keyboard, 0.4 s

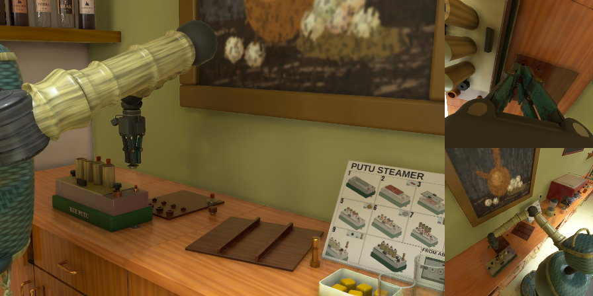R -312 358 1681, 0 100 0, 68 0 74, 9. Base. Camera 536, 0 19 98, 100 -1 0

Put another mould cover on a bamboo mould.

> a83 r43 s17 x2
